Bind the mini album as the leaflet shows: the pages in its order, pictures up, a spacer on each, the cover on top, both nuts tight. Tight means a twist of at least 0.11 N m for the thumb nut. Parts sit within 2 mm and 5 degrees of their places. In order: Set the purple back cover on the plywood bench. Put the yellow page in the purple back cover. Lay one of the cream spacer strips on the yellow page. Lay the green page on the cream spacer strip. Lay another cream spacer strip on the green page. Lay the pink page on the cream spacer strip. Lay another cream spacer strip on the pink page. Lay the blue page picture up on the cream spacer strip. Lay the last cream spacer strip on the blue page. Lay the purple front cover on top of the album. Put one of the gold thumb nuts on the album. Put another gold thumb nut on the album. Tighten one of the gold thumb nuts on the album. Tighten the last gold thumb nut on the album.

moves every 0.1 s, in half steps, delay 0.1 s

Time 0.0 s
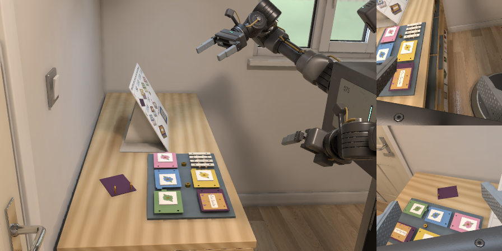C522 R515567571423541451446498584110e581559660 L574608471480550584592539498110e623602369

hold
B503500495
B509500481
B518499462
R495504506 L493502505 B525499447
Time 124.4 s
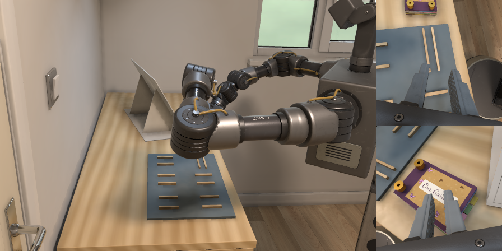C522 R514659619443562446431500572014e612596673 L514633551516582555596499472027e500590454

R502516499
hold
hold
hold
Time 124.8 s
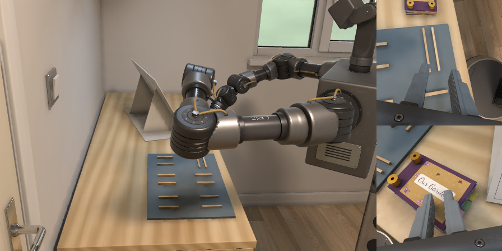C522 R514661618443561445430500572014e611597673 L514633551516582555596499472027e500590454

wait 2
L500500500499496498500
L502500499497492495500
L502500499496488491500
L502500499495486489500
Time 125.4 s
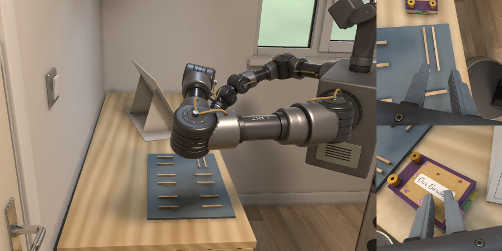C522 R514661618443561445430500572014e611597673 L514633551516583554597497476027e500589454

L503500498494482487500e498490501
L503500498493476486500
R500500500 L503500498489472484500e497482507
L504502495487470482500
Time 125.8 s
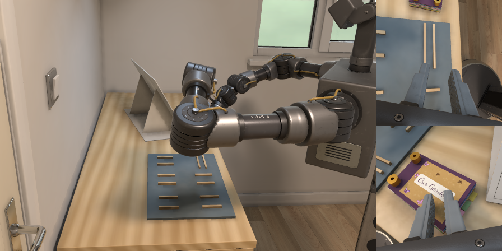C522 R514661618443561445430500572014e611597673 L515634550516584552599486491027e500587455

L504502495488466479500e501482504
L504502495487462477500
L503500493486458476500e500482507
L502500492483454475500
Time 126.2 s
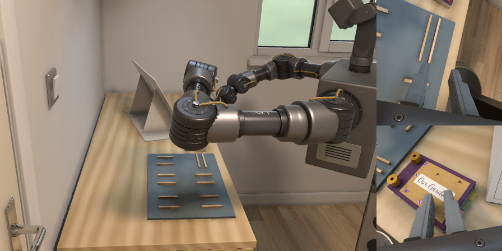C522 R514661618443561445430500572014e611597673 L515634549517586548594472518027e500584456

L502500492482450474500e499476506
L502500492482446474500
L500502490480442475500e501474512
L502502489479440473500e500472507
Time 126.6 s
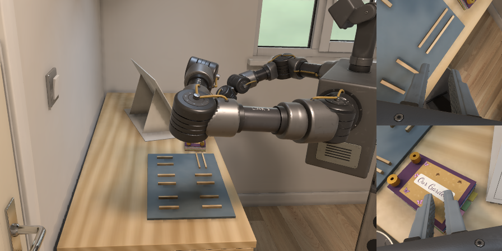C522 R514661618443561445430500572014e611597672 L515634548516589543573460555027e499579458

L499500488479438473500e501472509
L498498487478436476500e501472509
L500498486478432476500e502472506
L499498484478430476500e503470505
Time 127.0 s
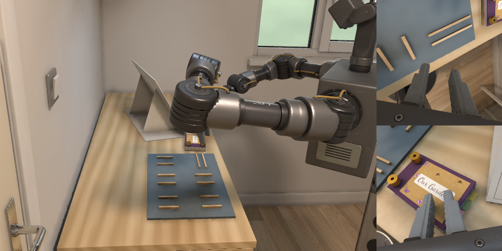C522 R514661618443561445430500572014e611597672 L515634545515592536533461586027e500574460

L497498485478428479500e502472510
L496498483479426480500e505470511
L496498483479426480500e505470507
L495496482480424482500e506470505
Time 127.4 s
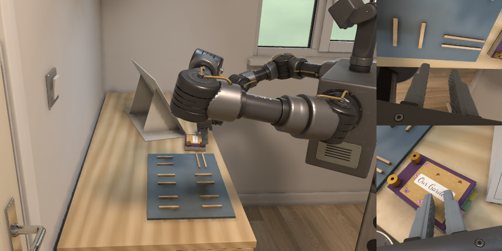C522 R514661618443561445430500572014e611597672 L515634542512595529478474594027e501567461

L494496480480424485500e506468505
L495496479481424486500e507470507
L494494480481424486500e506470505
L492494479482426488500e508472504
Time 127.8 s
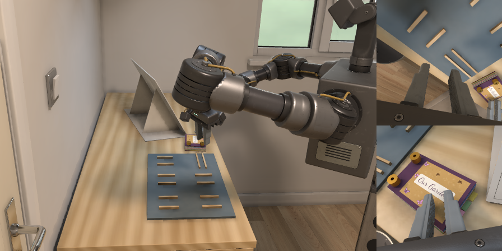C522 R514661618443561445430500572014e611597672 L513633537509597521429492570027e502561462

L491494480484428491500e509472503
L492494479485428493500e509474503
L494492480485430493500e508474504
L494492480487432495500e508474504
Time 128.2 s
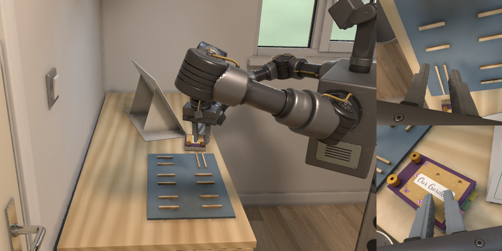C522 R514661618443561445430500572014e611597673 L511632533506599514403503525027e504556463

L492492481488436496500e509476503
L492492481489440498500e509478503
L493492483490442500500e508480502
L493494483491446501500e508480502
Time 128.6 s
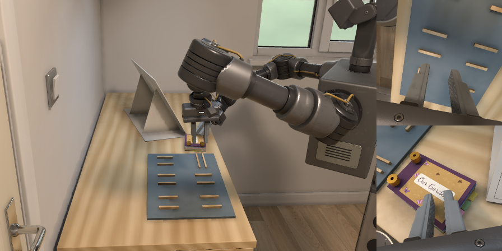C522 R514661618444561445430500572014e611597673 L510630529504600508402505479027e506551463

L494494485493450500500e508482502
L495494486493454500500e507484500
L496492488496460501500e507486500
L496494488496466501500e506488501
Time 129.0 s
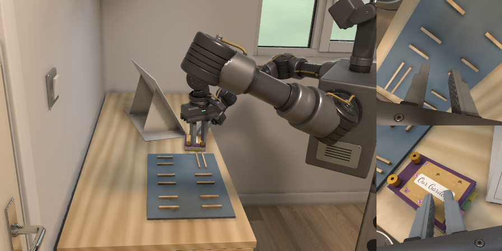C522 R514661618443561445430500572014e611597673 L508629526501600503416503446027e508548464

L496494488496470501500e506488501
L496496491496476501500e504490502
L498498494498480501500e504494502
L498498497498486501500
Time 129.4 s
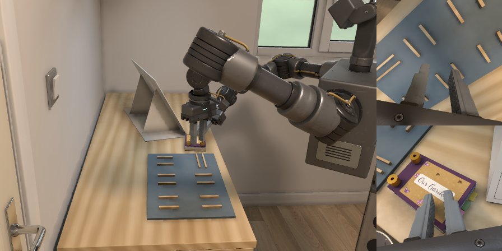C522 R514661618443561445430500572014e611597672 L508628524501600501429501430027e509546464

L499498498498492501500
hold
hold
L500508524e504486527
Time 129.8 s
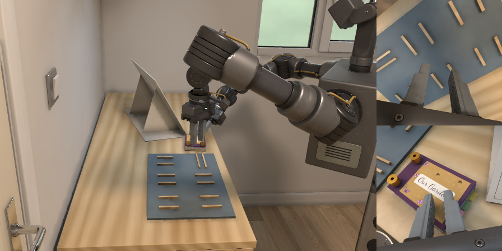C522 R514661618443561445430500572014e611597672 L507628524500600500433500426027e509545464

L497518551e500484556
L494524579e494496582
L496530596e488510596
L494534604e490520604
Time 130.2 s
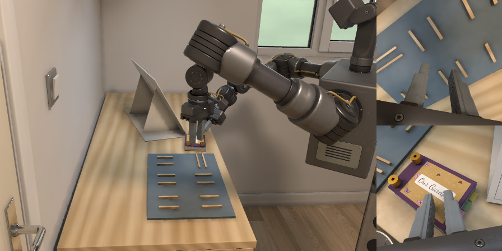C522 R514661618443561445430500572014e611597673 L507631536500600500433500426027e508544480

L494534604e497522604
L496534603e503524603
L495534601e504534600
L494536604
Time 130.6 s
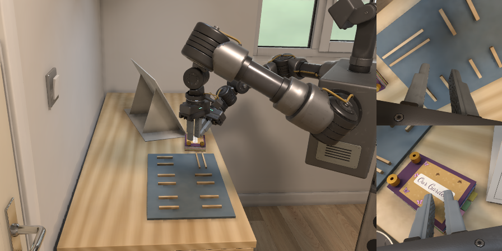C522 R514661618443561445430500572014e611597673 L506639557500600499433500426027e508550502

L494540604
L493542602
L494542599
L493542595
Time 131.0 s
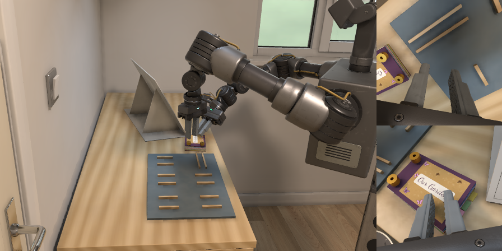C522 R514661618443561445430500572014e611597672 L505648581500600499433500426027e513559524

L496542588
L496534571
L498524550
L497512524
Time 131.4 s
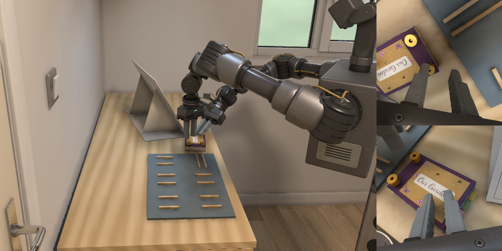C522 R514661619443561445430500572014e611597672 L504655596500600499433500426027e522568540

hold
hold
hold
hold
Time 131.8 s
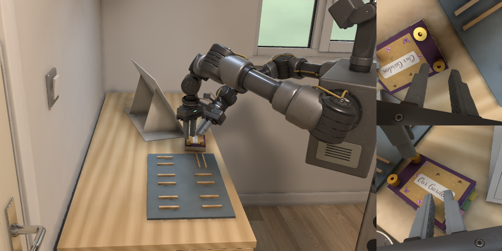C522 R514661618443561445430500572014e611597672 L504656597500600500433500426027e522568540

hold
R500508500
R499514498 L500498500
R500512500
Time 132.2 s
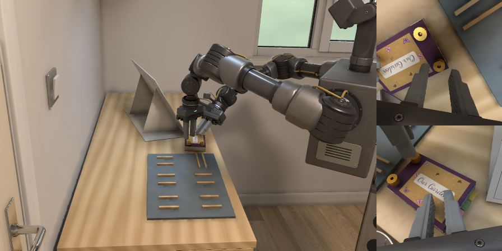C522 R514662618444561445430500572014e611598672 L504656598500600500433500426027e522568540

hold
hold
R502506499
L500504500
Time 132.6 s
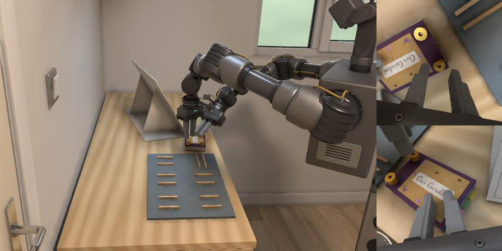C522 R514662618443561445430500572014e611598672 L504656598500600500433500426027e522568540

R502510499 L498518501
R500512500 L498530501
R500514500 L498534501
L498528501
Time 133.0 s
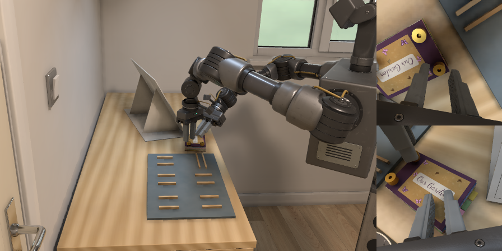C522 R514662618443560445430500572014e611598672 L504660598500600500433500426027e522572541

R503516501 L500518500
L500508500500508500486
L498502501500546500500
L498500501500588500500
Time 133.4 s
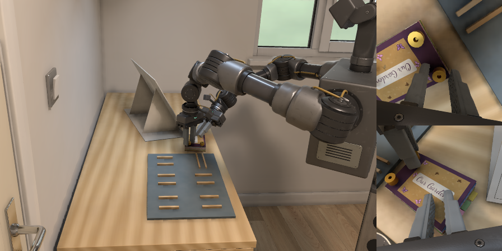C522 R514662618443560445430500572014e611599672 L504663597500600500423500436027e522573541

L498500501500610500500
L498500501499614498500e502496499
L498500501499616498500
L498500501500614500496e499500498
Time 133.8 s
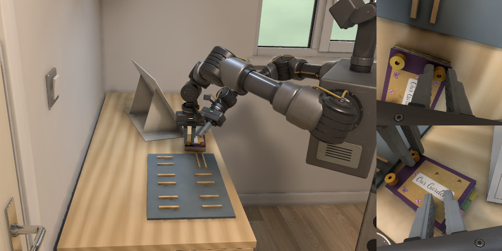C522 R514662618443560445430500572014e611599672 L504663598500600500401500512017e523571542

L498500501500612500500e498500497
L498500501500614500500e498500497
L500500500500614500500e500498500
L500500500500614500500e500498500
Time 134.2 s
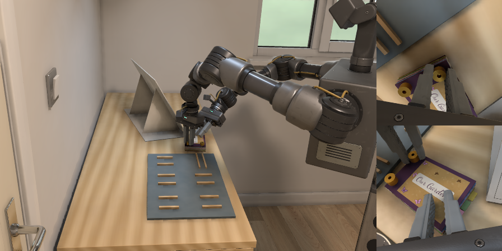C522 R514662618443560445430500572014e611599672 L504663598500600500442500581017e523571541

L500500500500614500500e498504501
L500500500500614500500
L498500501500616500500e500500500
L498500501500608500500
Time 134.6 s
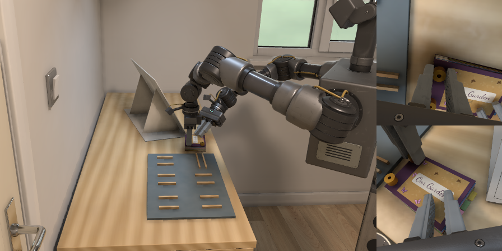C522 R514662618443560445430500572014e611599672 L504663598500600500521500598017e523570541

L498500501499568498500e500504500
L498500501500526500510
L498500501500498500508
L498500501500482500500
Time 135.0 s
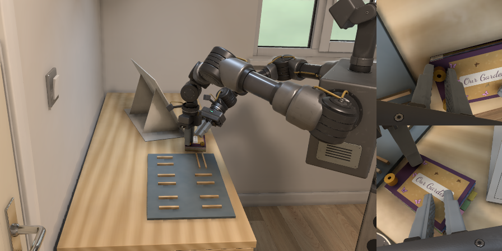C522 R514662618443560445430500572014e611599672 L504663598500600500548500588025e522571541

L500502500500448500500
L498502501500414500500
L498502501500396500500
L498502501499392498500
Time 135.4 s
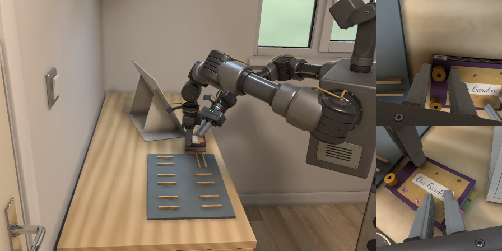C522 R514662618443560445430500572014e611599672 L504663598500600500496500600025e521575541

L497502499500392500500e497512499
L498502501500392500500e499502498
L498502501500394500500e500500500
L498500501500392500500e501500502
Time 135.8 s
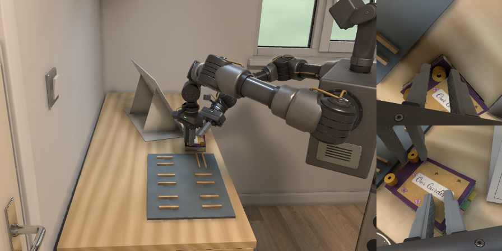C522 R514662618443560445430500572014e611599672 L504663598500600500427500568025e521576541

L498502501500392500500e500500500
L500502500500392500500e500500500
L498502501499392498500e500502500
L498500501500392500500e500500500
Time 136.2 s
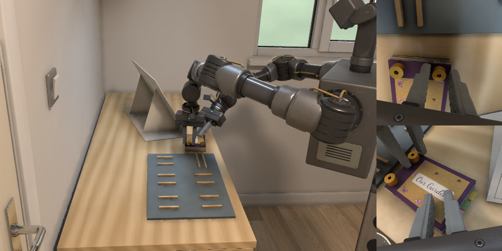C522 R514662618443560445430500572014e611599672 L504663598500600500400500497025e521577541

L498502501500392500500e499500498
L500502500500398500500e499500498
L498502501502436499500
L498500501500482500489
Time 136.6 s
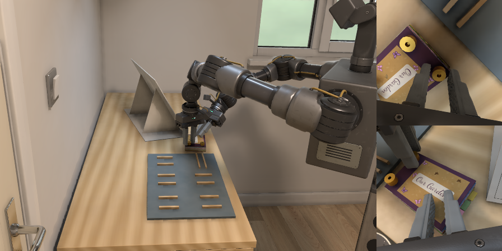C522 R514662618443560445430500572014e611599672 L504663598500600500423500436025e521577541

L498500501500540500500
L498502501500586500500
L498502501499606498500
L498502501499610498500e511472505
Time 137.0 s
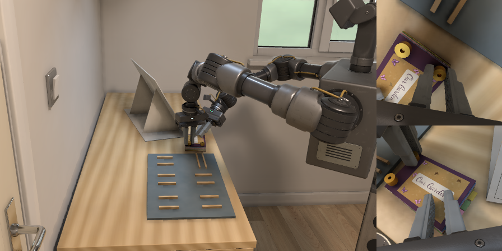C522 R514662618443560445430500572014e611599672 L504663598500600500401500489017e521574541

L498502501500610500497
L497502499500610500500e506482501
R502518499 L497502499500610500500e502494499
L497502499500612500500e500500500
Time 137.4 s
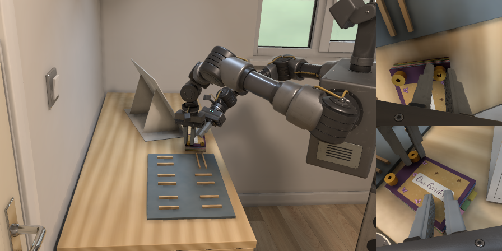C522 R514662618442560445430499572014e611599672 L504663598500600500417500556016e523570541

L497500499500610500500e499500498
R503516501 L497500499500608500500e498506501
L498500501500610500500
L498500501501610502500e500498500
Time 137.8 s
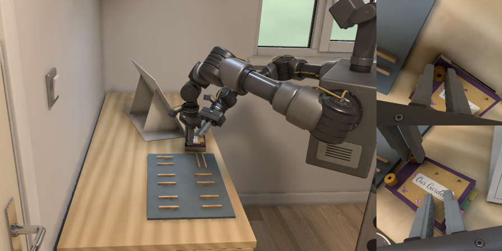C522 R514662618443560445430500572014e611599672 L504663598501600500482500598016e523571542

L498500501501610502500e499500498
L498500501500602500500e498502497
L498500501500566500500
hold
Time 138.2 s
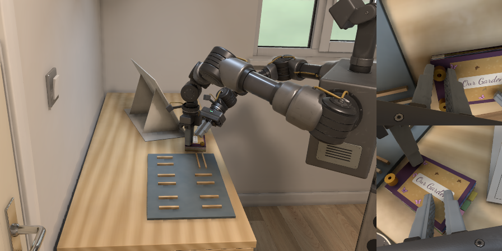C522 R514662618443560444430500572014e611599672 L504663598500600500548500588016e523571541

L498500501500504500500
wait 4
L497500502
hold
L497500502
hold
hold
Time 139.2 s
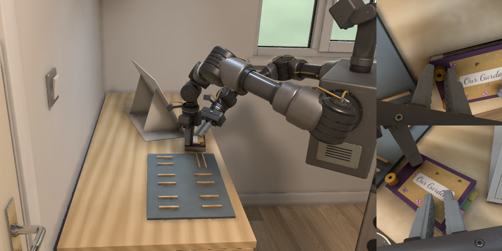C522 R514662618443560445430500572014e611599672 L504663598500600500549500587016e523571542

L498500501500494500509
L498500501500482500500
L498500501500448500500
L498500501500414500500
L498502501500396500500
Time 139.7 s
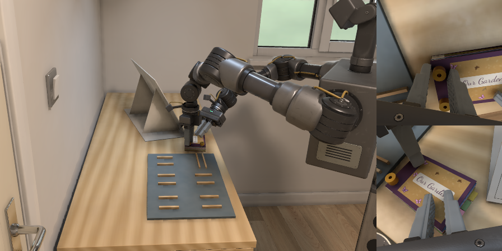C522 R514662618443560445430500572014e611599672 L504663598500600500526500597025e522573541

L498504501500392500500
L497502499500392500500e496514498
L498502501499392498500e500504500
L498500501499392498500e501502502
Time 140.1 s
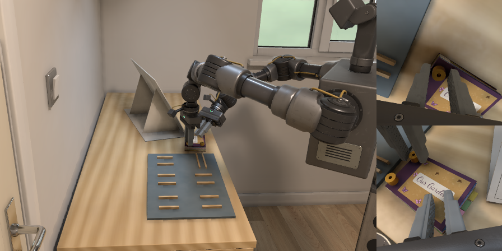C522 R514662618443560445430500572014e611599672 L504663598500600500450500587025e521576541

L498502501500392500500e500500500
L498502501500392500500e500498500
R503518501 L498502501500394500500e500500500
L500502500500392500500e500500500
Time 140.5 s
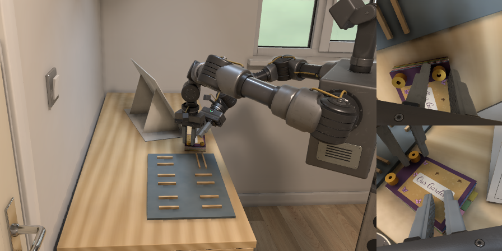C522 R514662618443560445430500572014e611599672 L504663598500600500403500526025e521576541

R503516501 L500502500500392500500e500500500
L498500501499392498500e500500500
L498502501499400498500
L498502501500434500500
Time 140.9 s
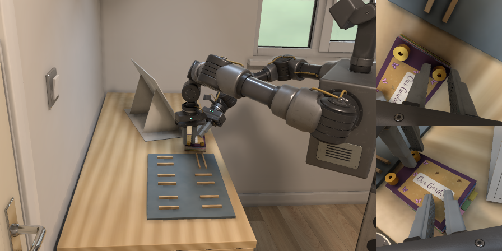C522 R514662618443560445430500572014e611599672 L504663598500600500413500450025e521577541

R502518499 L498502501500482500488
L498500501500542500500
R503516501 L498502501500586500500e504474499
L498502501500606500500
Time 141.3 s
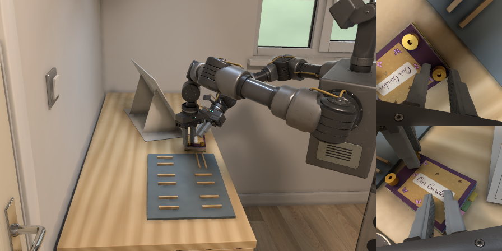C522 R514662618442560444430499572014e611599672 L504663598500600500412500452017e521576541

L500502500500610500500
L498502501500610500500
L498502501500610500500
L497502499500608500500e505490504
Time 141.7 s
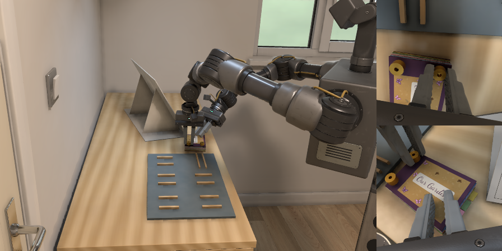C522 R514662618443560445430500572014e611599672 L504663598500600501404500529016e523571541

L497502499498610501500e501502502
L497502499498610501500
L497502499500608500500e499500498
L498502501500610500500e497506499
